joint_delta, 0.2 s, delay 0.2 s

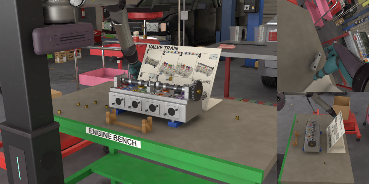R joints -5 96 23 42 -70 10 23, 752 178 52, 14 -20 -97, 83 56 0, 72, tips 15 -13 123, 15 106 124, 7 43 74, -10 40 66, -22 39 59. Torso joints 917. Base. Camera -714 -904 499, 78 57 -27, 58 -81 -3

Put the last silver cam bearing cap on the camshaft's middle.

R496537507464504496484487t500508502i500494502m500500500r500501499l500500499 B500500500
